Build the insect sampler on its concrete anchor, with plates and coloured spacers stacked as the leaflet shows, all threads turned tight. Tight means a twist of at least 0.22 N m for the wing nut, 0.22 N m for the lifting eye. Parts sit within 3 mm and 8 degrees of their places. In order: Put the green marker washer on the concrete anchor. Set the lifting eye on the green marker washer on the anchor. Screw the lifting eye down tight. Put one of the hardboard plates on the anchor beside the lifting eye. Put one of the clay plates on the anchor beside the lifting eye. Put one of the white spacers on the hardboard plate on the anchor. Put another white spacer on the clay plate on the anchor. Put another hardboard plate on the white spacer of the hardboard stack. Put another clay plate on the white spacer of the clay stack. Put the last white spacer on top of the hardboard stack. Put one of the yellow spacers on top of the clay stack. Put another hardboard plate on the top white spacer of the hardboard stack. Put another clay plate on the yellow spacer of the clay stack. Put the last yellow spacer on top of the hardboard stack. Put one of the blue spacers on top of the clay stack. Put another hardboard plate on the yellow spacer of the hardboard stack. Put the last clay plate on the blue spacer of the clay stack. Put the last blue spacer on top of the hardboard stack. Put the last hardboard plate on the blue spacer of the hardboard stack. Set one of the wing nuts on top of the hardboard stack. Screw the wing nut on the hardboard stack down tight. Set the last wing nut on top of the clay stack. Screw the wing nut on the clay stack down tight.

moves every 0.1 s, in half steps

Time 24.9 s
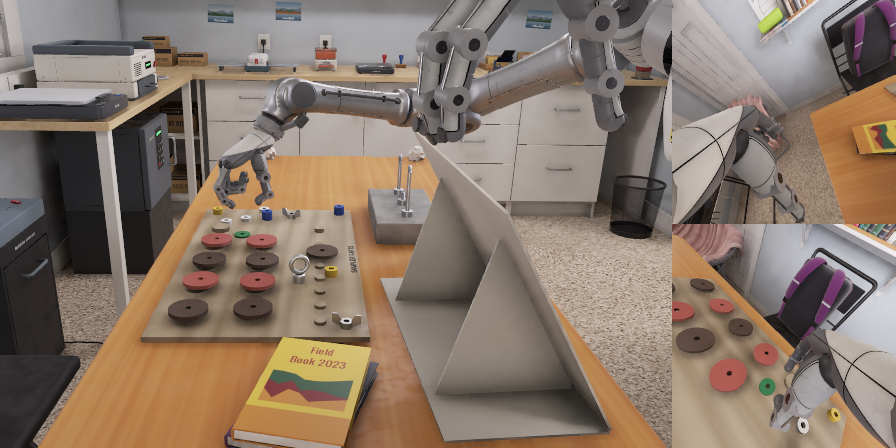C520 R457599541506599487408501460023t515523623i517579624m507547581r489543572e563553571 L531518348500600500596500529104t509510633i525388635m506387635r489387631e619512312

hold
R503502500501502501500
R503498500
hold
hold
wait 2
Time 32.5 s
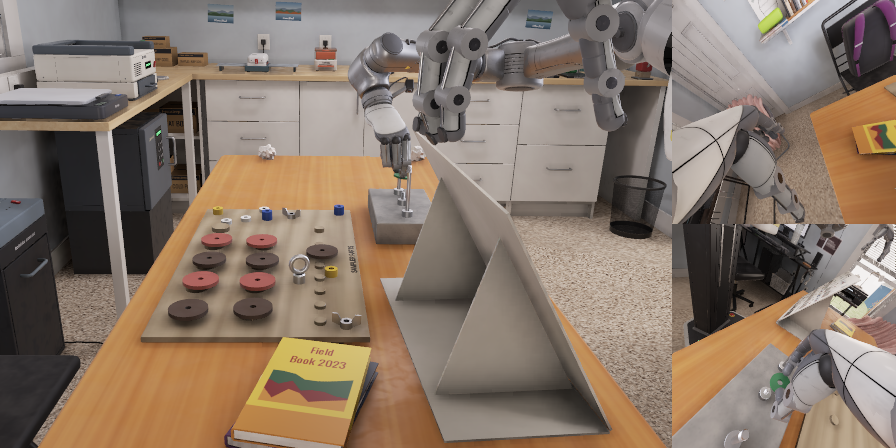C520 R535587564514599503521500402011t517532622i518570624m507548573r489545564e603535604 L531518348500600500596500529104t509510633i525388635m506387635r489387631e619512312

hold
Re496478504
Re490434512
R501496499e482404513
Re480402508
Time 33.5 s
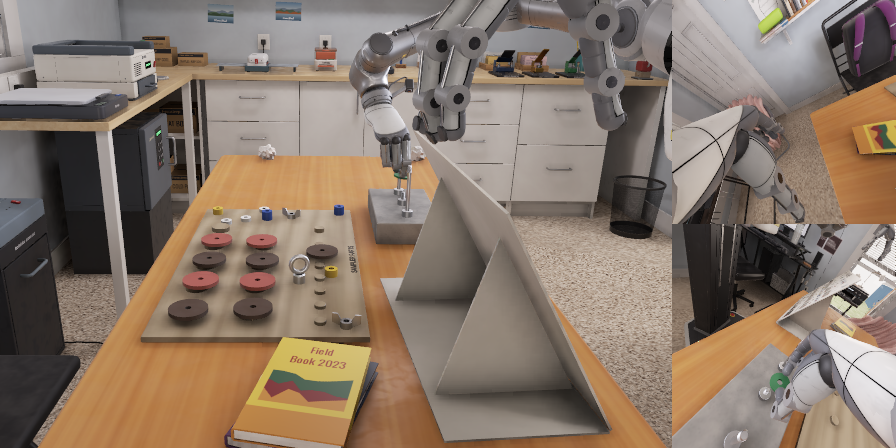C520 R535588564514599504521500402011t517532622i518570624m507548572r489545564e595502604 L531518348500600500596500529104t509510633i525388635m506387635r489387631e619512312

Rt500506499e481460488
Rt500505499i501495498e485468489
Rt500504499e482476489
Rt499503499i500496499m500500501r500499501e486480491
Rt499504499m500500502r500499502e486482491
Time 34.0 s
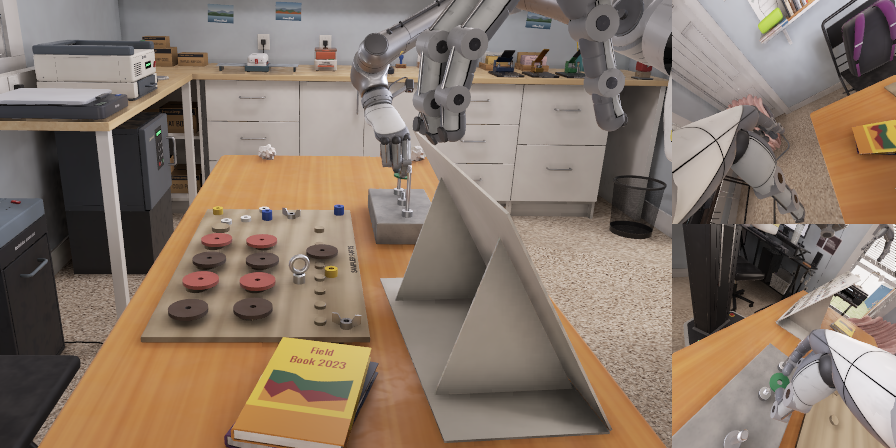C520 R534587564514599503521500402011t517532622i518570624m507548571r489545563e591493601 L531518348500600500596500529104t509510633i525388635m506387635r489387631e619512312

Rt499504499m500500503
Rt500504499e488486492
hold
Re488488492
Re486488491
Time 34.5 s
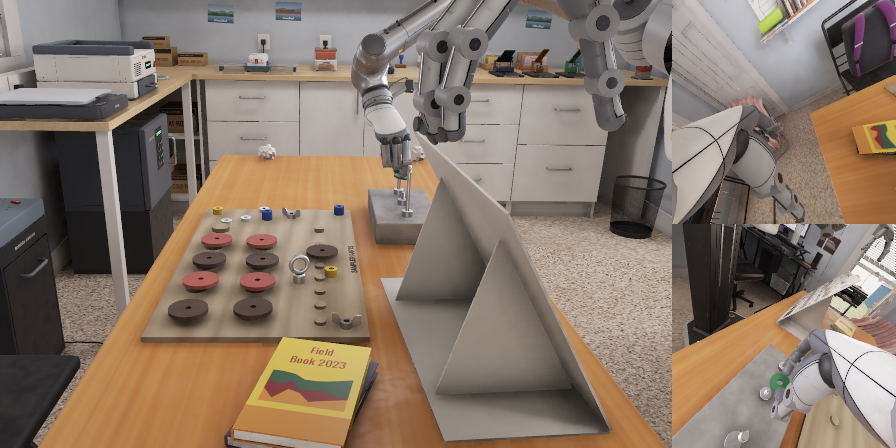C520 R535587564514599503521500402011t517532623i518570624m507548573r489545564e588489599 L531518348500600500596500529104t509510633i525388635m506387635r489387631e619512312

Rt500503499r500500501
Re490488493
hold
Rt500504499e488490492
Rt500504499
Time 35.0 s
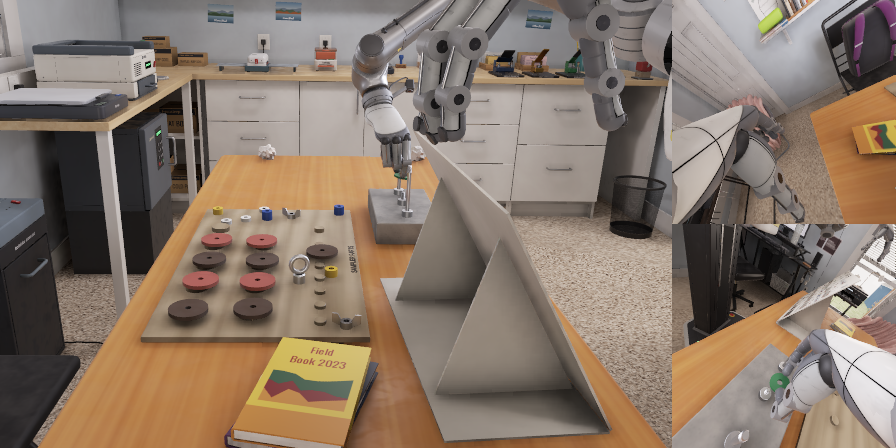C520 R535587564514599503521500402011t517532622i518570624m507548573r489545565e587486598 L531518348500600500596500529104t509510633i525388635m506387635r489387631e619512312

Rt500504499
Rt499503499
Rt499503499
Rt499503499
R503498500t499504499
Rt499504499
Rt499504499
Rt499504499
Rt499504499
Rt499504499
Rt499503499
R506506500t499503499
R511516503t499504499
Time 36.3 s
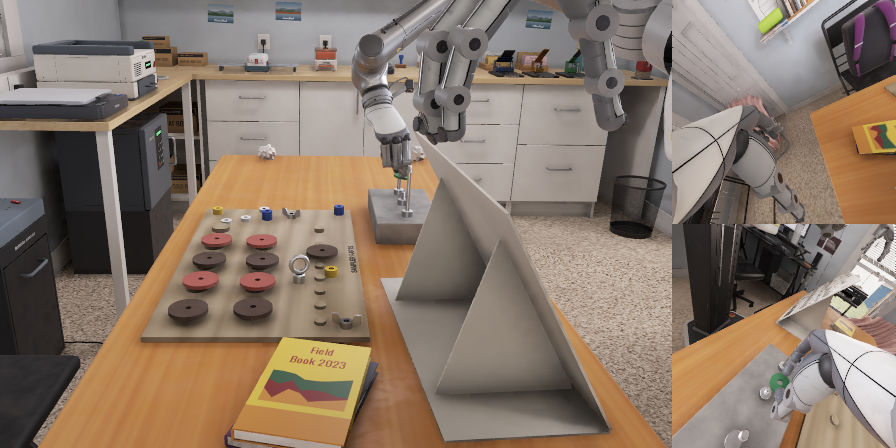C520 R535588564514599503521500402011t517532623i518570624m507548573r489545565e586485597 L531518348500600500596500529104t509510633i525388635m506387635r489387631e619512312

R511522503t499504499
R507522502t499504499
R504520499t499503499i501496498
R504518499t499503499
R504514499t499504499
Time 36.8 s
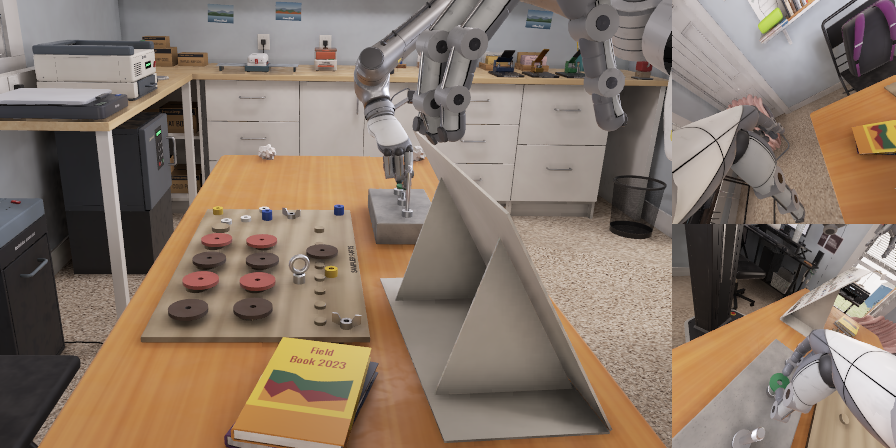C520 R536594565514599503521500402011t516531623i518569624m507548573r489545565e584488597 L531518348500600500596500529104t509510633i525388635m506387635r489387631e619512312

R501510499t499504499
R501508499t499504499
R501506499t499504499
Rt499504499i500497499
Rt499504499
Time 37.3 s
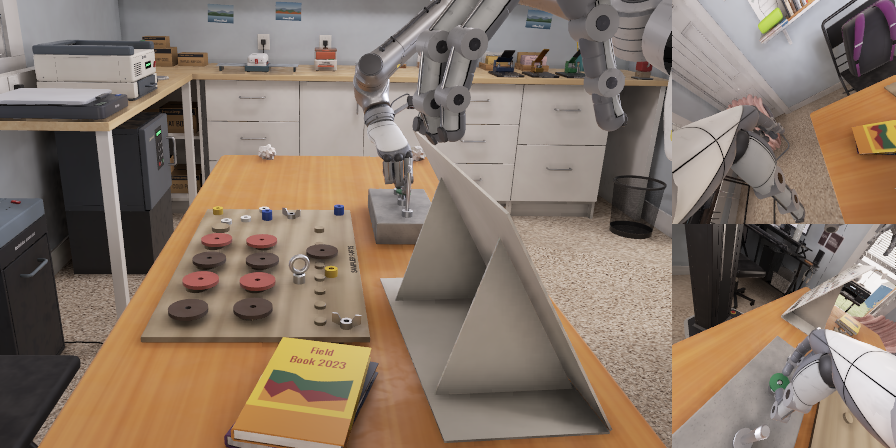C520 R536596565514599503521500402011t516531623i518569624m507548573r489545565e583489597 L531518348500600500596500529104t509510633i525388635m506387635r489387631e619512312

Rt499504499
Rt499504499
Rt499504499
R503504500t499504499
R503512500t499504499
R501514499t499504499
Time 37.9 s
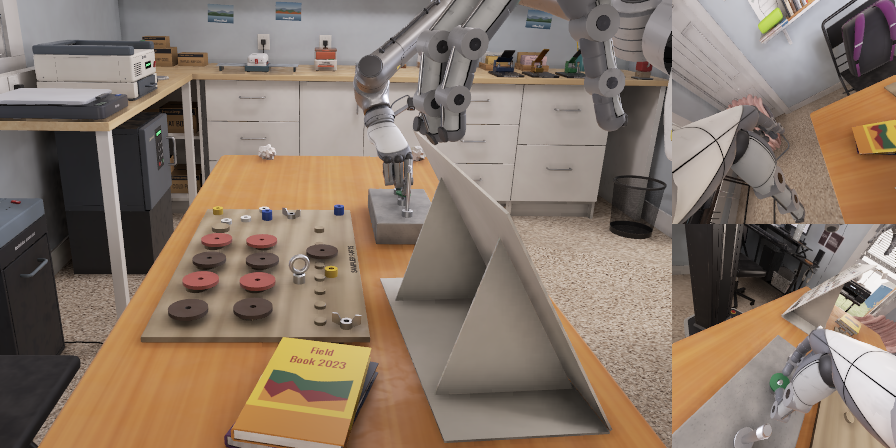C520 R536598565514599503521500402011t516532623i518570624m507548573r489545565e583489597 L531518348500600500596500529104t509510633i525388635m506387635r489387631e619512312

R501512499t499503499
R503506500t499501500i500499500
Rt500499500i500501500
hold
Ri500501500
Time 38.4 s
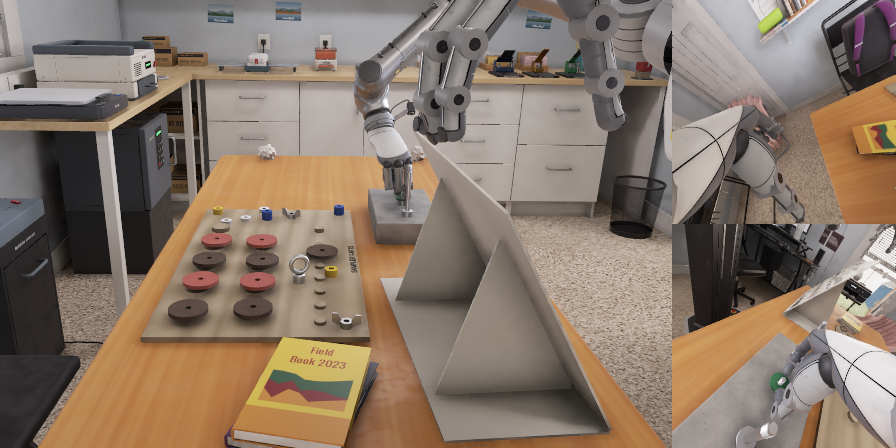C520 R536600565514599503521500402012t516531623i518570624m507548573r489545565e582490597 L531518348500600500596500529104t509510633i525388635m506387635r489387631e619512312

R501498499t499496500i499504500m500500503r500499502
Rt499493500i499507500m500499505r500499504
Rm500499505r500499505
Rm500500504
Rr500500502
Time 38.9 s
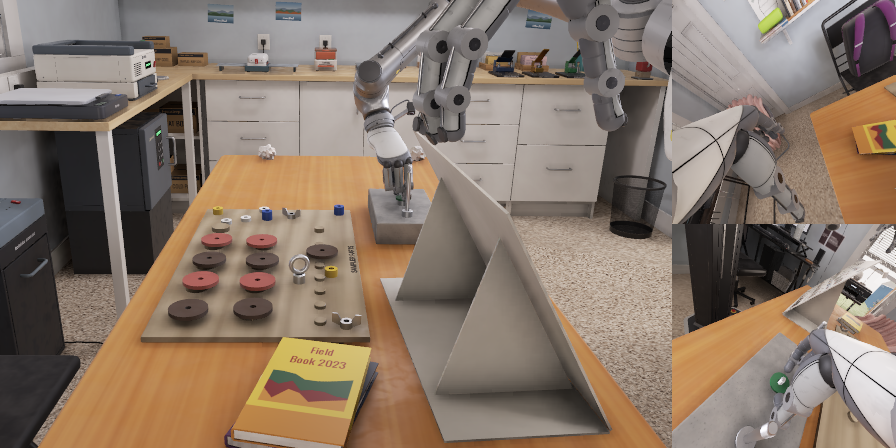C520 R536600565514599503521500402022t515524623i517577624m507547579r489544570e582490597 L531518348500600500596500529104t509510633i525388635m506387635r489387631e619512312

R501496499
R501482499
R501464499
R503438500
R504414499
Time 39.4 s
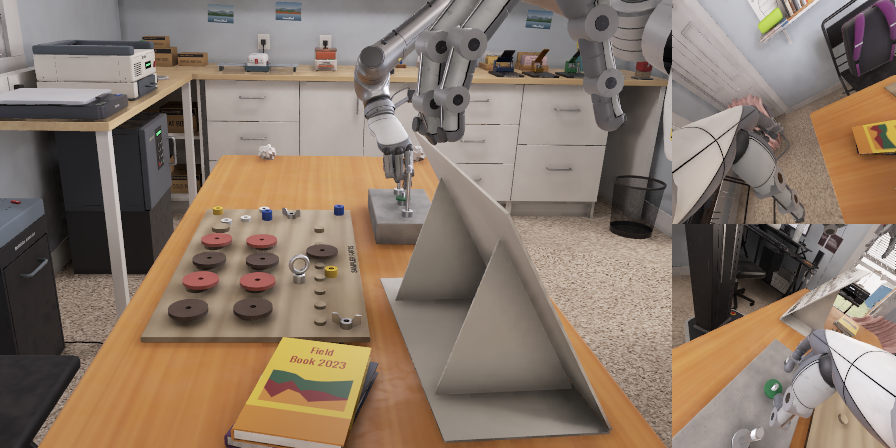C520 R536591565514599503521500402022t515524623i517577624m507547580r489544571e585487597 L531518348500600500596500529104t509510633i525388635m506387635r489387631e619512312

R504402499
R501404499
R501424499
R501448499
R500472500
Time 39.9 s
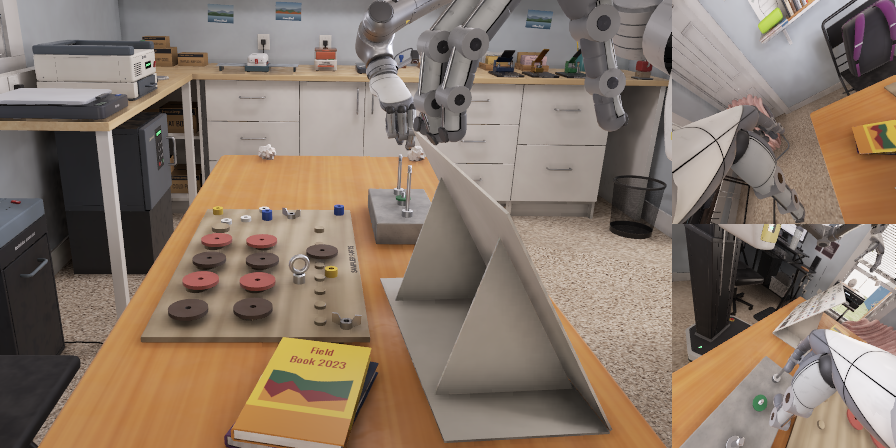C520 R536572565513599503521500402022t515524623i517577624m507547580r489544571e595480599 L531518348500600500596500529104t509510633i525388635m506387635r489387631e619512312

hold
R501498499
hold
hold
Rt500498502i500503503m500500503
Rt498491508i501513509m499503519
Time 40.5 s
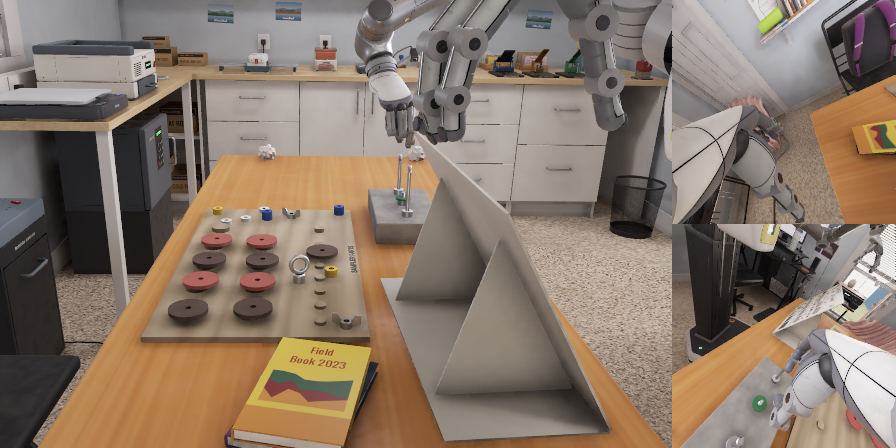C520 R536571565514599503521500402023t515524623i517578625m507547580r489544571e595480599 L531518348500600500596500529104t509510633i525388635m506387635r489387631e619512312

Rt495478511i502525511m498520541
Rt495472508i507525508m499546549
Rt496476502i507517503m501556535
Ri506509499m502541514
Ri503505499m502524501
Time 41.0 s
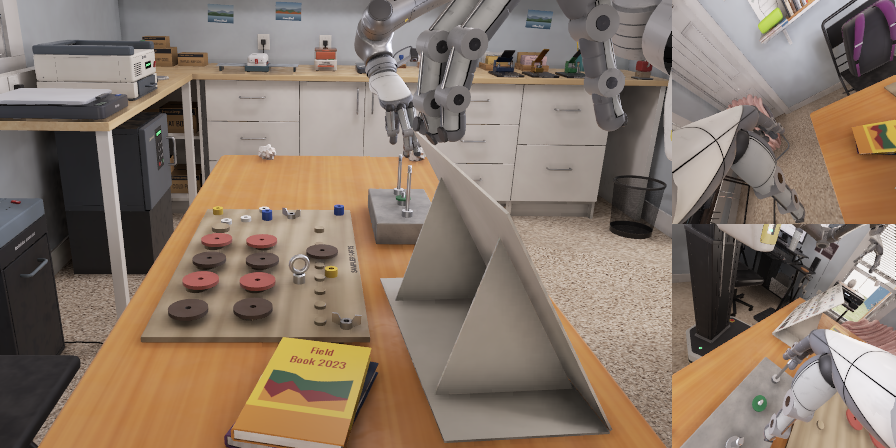C520 R536571565514599503521500402094t509493634i524609636m506597636r489544571e595480599 L531518348500600500596500529104t509510633i525388635m506387635r489387631e619512312

hold
Rt500503501i501503499m500500499
R499488493t501507501i500498500m500493500
R494476484499500501500t502510501i500494500m500489500
R479476462500498503500t502511500i500493499m500489500
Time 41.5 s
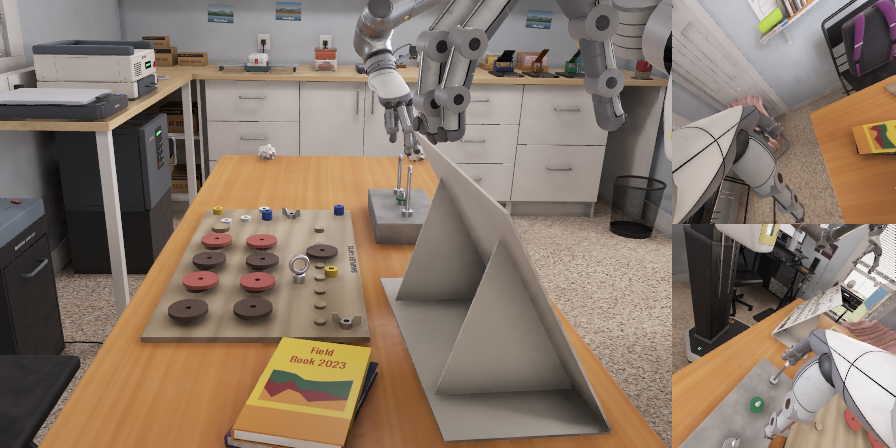C520 R535569563513599503521500402091t510497634i525606637m507604635r489544571e595479599 L531518348500600500596500529104t509510633i525388635m506387635r489387631e619512312

R463484439500496503500t502509500i500494499m500489500
R449490422498494504500t501509500i500494499m500490500
R443492414498494504500t502509500i500492500m500489500e434516476
R443496411498496504500t502510500i500490500m500489500
R443498411500496506500t502509500i500490500m500489500
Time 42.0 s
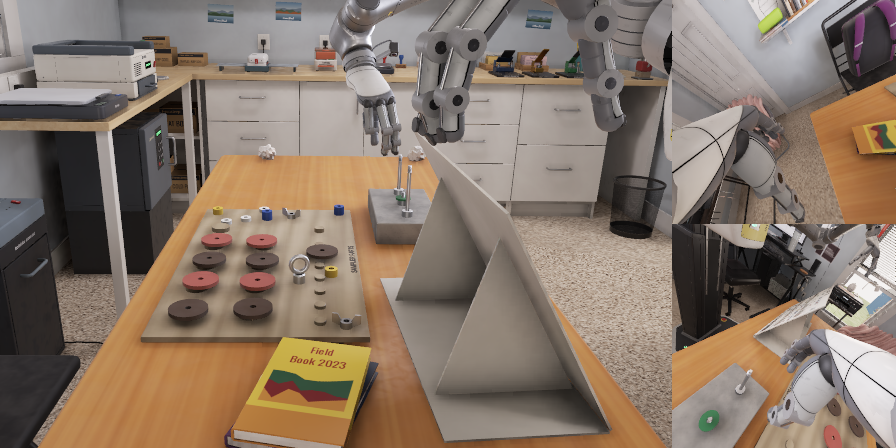C520 R522567544511599503525500403062t512512634i525593636m507587635r489544571e581483594 L531518348500600500596500529104t509510633i525388635m506387635r489387631e619512312

R444506413498494507500t502509500i500490500m500489500
R446512411497494506500t501509500i500489500m500495500
R445520414497496506500t502509500i500489500m500495500e426522452
R447526416498496507500t500499500i500499500m500499500
R447530416498494507500t500503499i500498499m500494499r500500499
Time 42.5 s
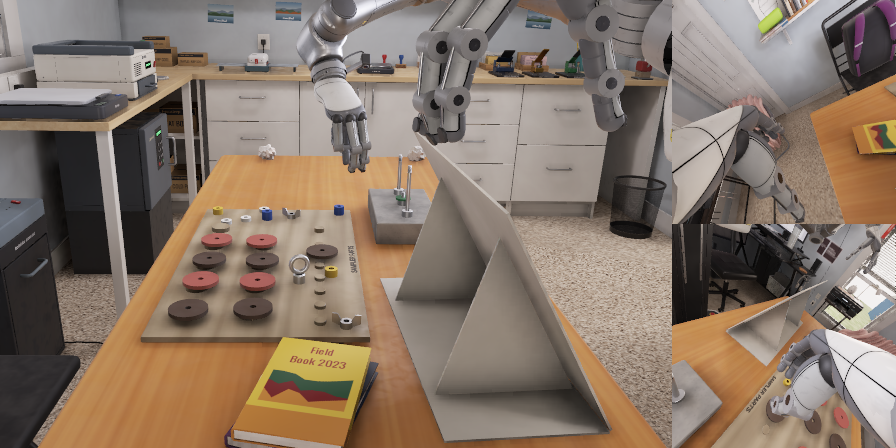C520 R507571521507600502530500405037t514524634i525578636m507576635r489544571e563489583 L531518348500600500596500529104t509510633i525388635m506387635r489387631e619512312

R447534416498494507500t500501500i500497500m500498500r500500501
R447536419497496506500t501504500
R447536419497496506500i500496500r500500501
R447536419498496507500t500503500i500499500m500499500e435536424
R449534419500494506500t500499500i500499500m500501500
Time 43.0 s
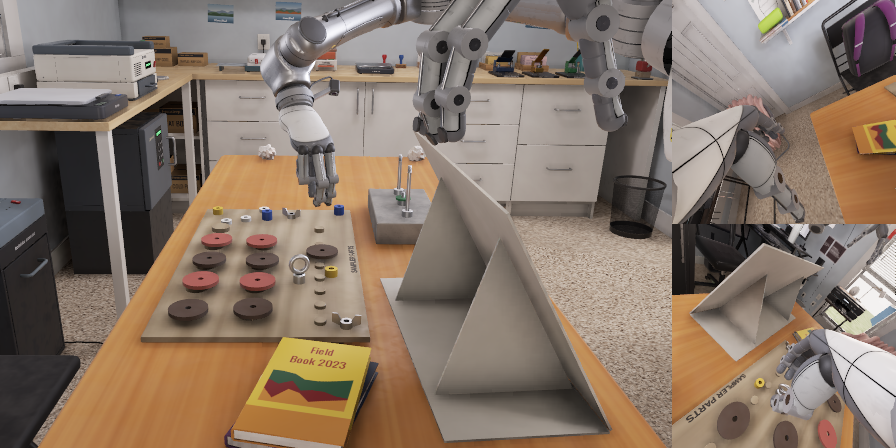C520 R492581500503600500534499406031t515527634i525575635m507574635r489544572e546498567 L531518348500600500596500529104t509510633i525388635m506387635r489387631e619512312

R453536426500496506500t500501500
R460542439498496504500m500501500
R475540464498498504500t500501500
R491534484
R499520499
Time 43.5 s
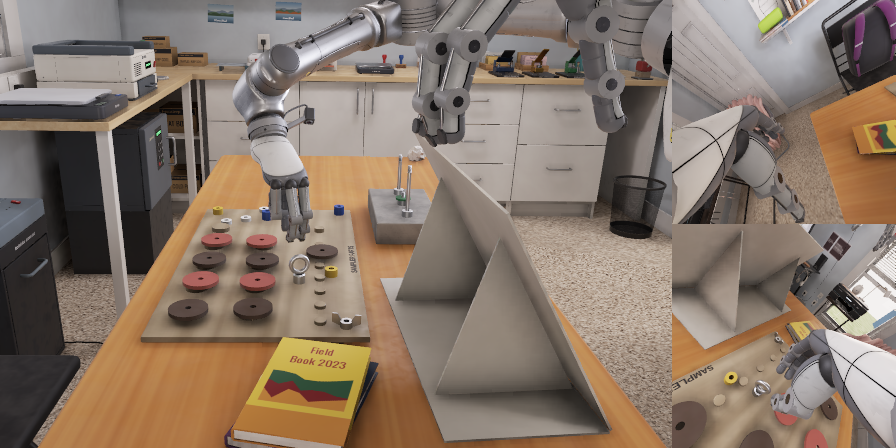C520 R483590486501600500537500407031t515527634i525575635m507574635r489544572e537507553 L531518348500600500596500529104t509510633i525388635m506387635r489387631e619512312

hold
R503500500
R503500500
hold
hold
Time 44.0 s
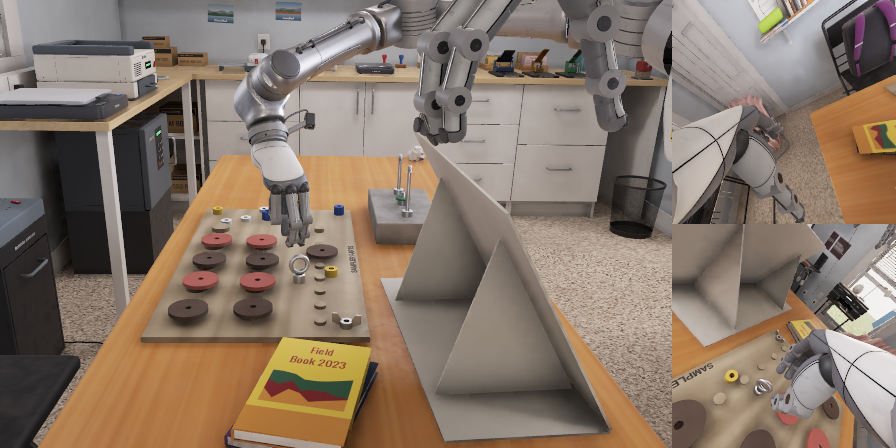C520 R483592486500600500537500407031t515527634i525575635m507574635r489544572e537508553 L531518348500600500596500529104t509510633i525388635m506387635r489387631e619512312

hold
hold
R511512498
R520528495e497508494
R521536497
R514532498
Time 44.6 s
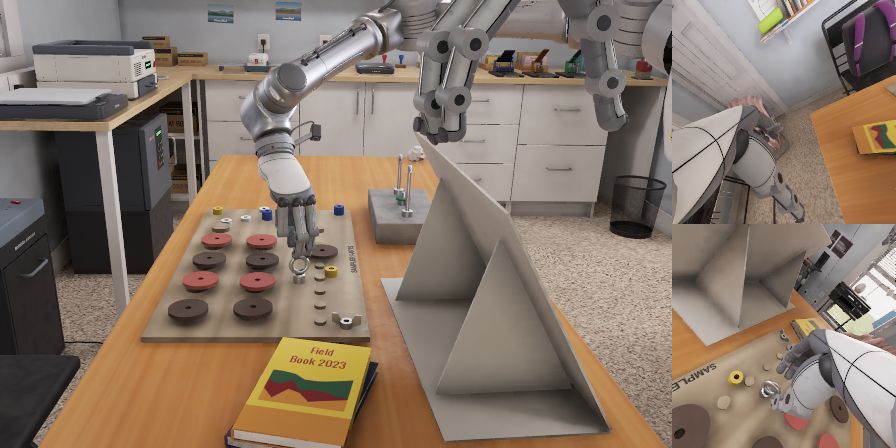C520 R486596485500600500537500407031t515527634i525575635m507574635r489544572e538509553 L531518348500600500596500529104t509510633i525388635m506387635r489387631e619512312

R510534499
R504532499
R503532500
R501530501
R503530503
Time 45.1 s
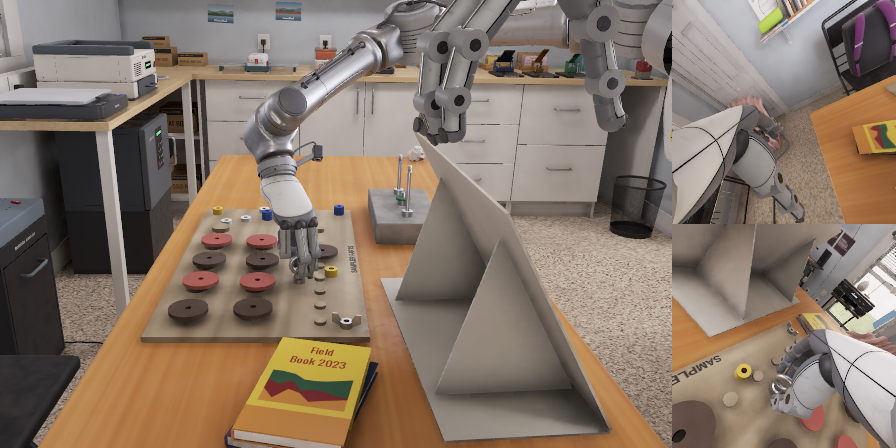C520 R487606485501600500537500407031t515527634i525575635m507574635r489544572e537515551 L531518348500600500596500529104t509510633i525388635m506387635r489387631e619512312

R503524500
R503512500
hold
hold
Rt500503500i500496500m500496500
Rt501504500i500495500m500495500
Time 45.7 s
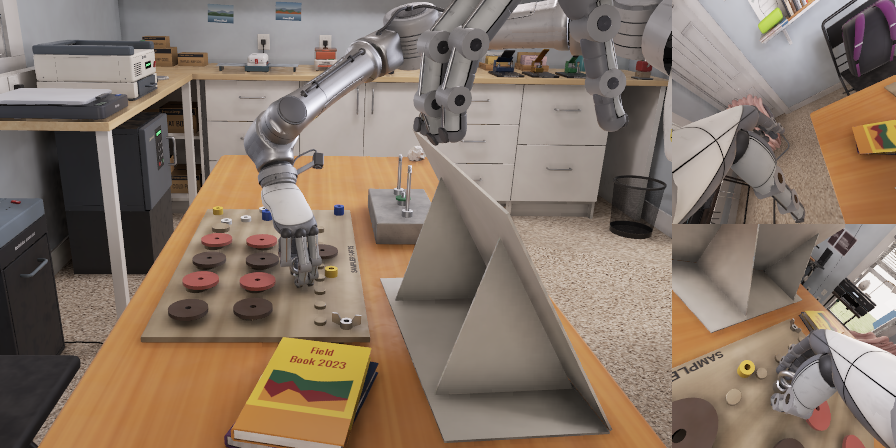C520 R487609485500600500537500407027t515529634i525573636m507572635r489544572e537517551 L531518348500600500596500529104t509510633i525388635m506387635r489387631e619512312

Rt501504500i500495500m500495500
Rt501504500i500495500m500495500
Ri500495500m500495500
Rt501503500i500495500m500495500
Rt501503500i500495500m500495500
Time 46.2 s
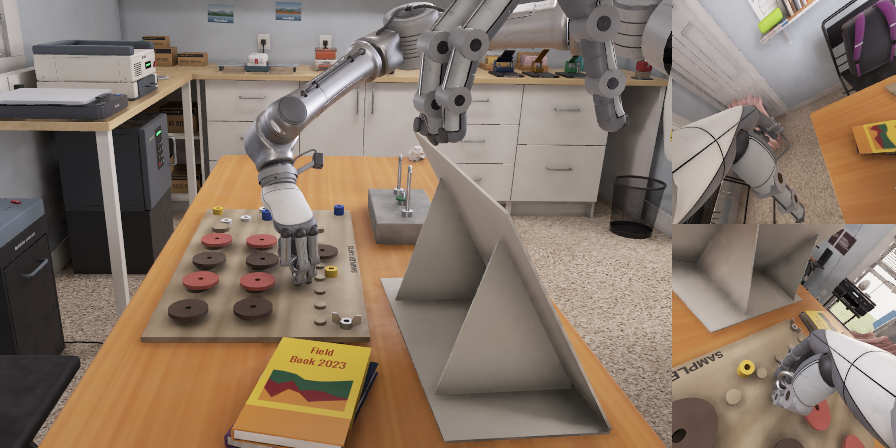C520 R487609485500600500537500407015t516533634i525565636m507565636r489544572e537517551 L531518348500600500596500529104t509510633i525388635m506387635r489387631e619512312

Rt500501500i500495500m500499500
Rt500499500i500494500m500500499
Rt500502500i500499500m500498499
Rt501507499i500498499m500495499r500500499
Rt501511497i499498498m500494498r500500497
